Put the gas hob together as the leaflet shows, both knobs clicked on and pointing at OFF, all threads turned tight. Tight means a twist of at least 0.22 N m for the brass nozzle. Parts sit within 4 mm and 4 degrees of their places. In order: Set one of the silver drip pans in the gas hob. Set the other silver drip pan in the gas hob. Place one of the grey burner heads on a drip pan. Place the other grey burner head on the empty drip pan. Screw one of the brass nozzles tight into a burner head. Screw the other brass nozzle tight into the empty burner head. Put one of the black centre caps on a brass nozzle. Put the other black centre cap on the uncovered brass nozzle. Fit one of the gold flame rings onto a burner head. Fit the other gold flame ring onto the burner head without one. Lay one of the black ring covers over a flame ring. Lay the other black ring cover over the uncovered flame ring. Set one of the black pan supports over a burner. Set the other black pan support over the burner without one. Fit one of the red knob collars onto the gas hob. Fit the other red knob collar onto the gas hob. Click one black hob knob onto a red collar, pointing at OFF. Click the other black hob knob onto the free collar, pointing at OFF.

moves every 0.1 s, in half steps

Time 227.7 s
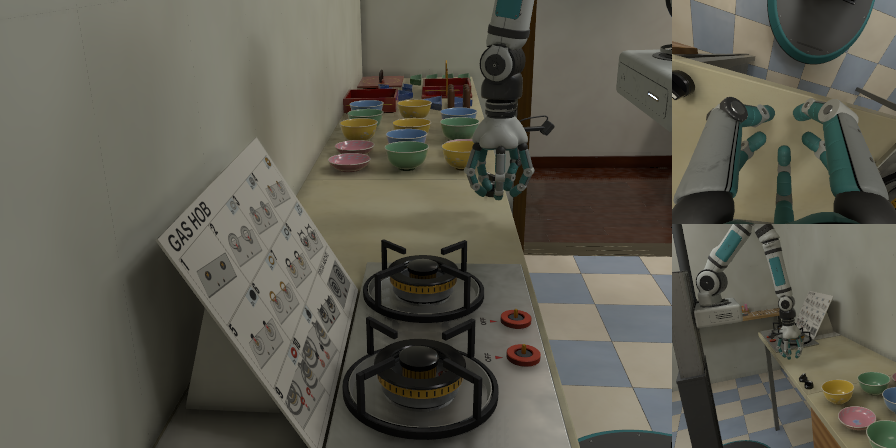C520 R578612593500600499428499431048t500468646i530490646m519526646r481526646l470490646e601451579

R516498609
R516498609
R517498607
R517502601
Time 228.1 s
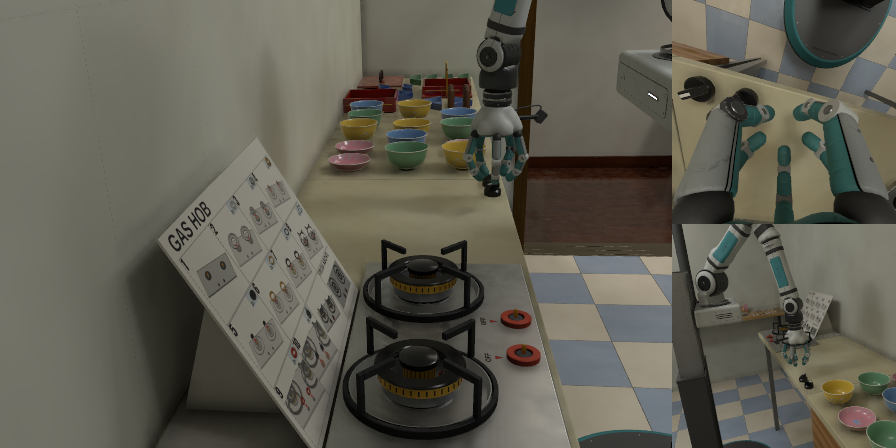C520 R582612617500600499428499431048t500468646i530490646m519526646r481526646l470490646e607454592

R515508578
R509510552
R505508526
R503506507
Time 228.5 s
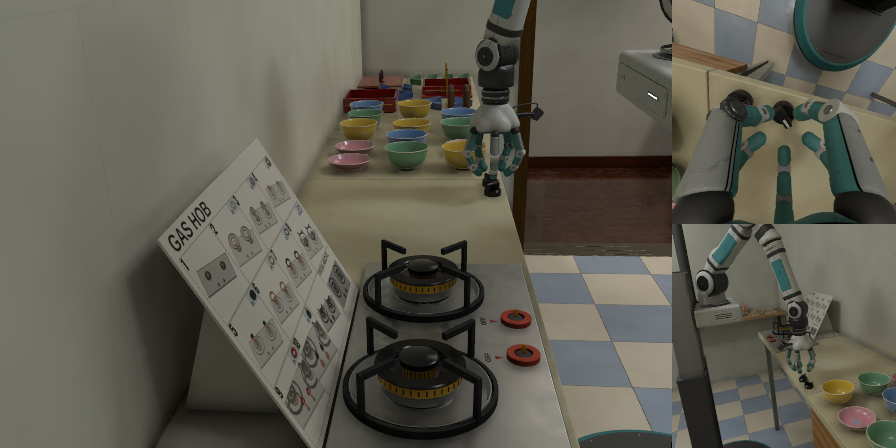C520 R584614630500600499428499431048t500468646i530490646m519526646r481526646l470490646e609458599

hold
hold
R502498499
hold
hold
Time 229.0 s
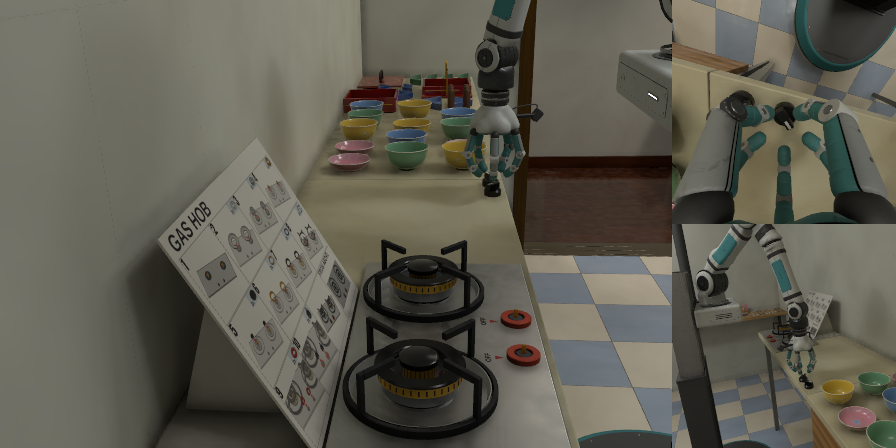C520 R584614630500600500428500431048t500468646i530490646m519526646r481526646l470490646e609458599

hold
R501498497
R502498495
hold
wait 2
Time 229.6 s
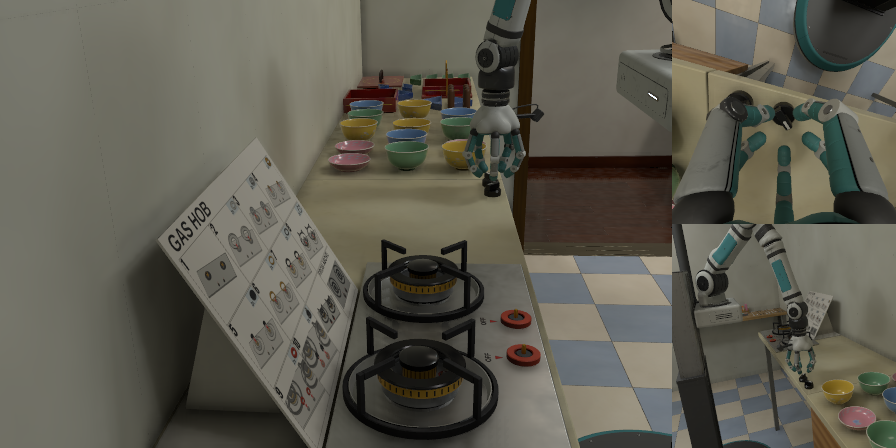C520 R584614629500600500428500431048t500468646i530490646m519526646r481526646l470490646e609458599

R502518499
R502536499503498501500
R502542499
R502540499500500500500i499500500m500499500r500499500
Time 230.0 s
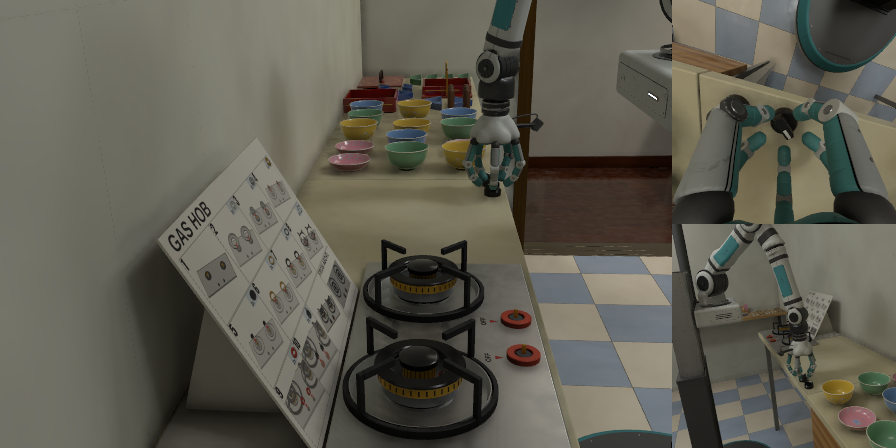C520 R584621629500600501429500430048t500468646i530490646m519526646r481526646l470490646e607463602

R502528499t500504500i496501500m498496500r502496500l504501500
R502512499t500508500i493503500m496493500r504494500l507502500
Rt500510500i490503500m494491500r506492500l510503500
Rt500503500i498501500m498498500r502498500l503501500
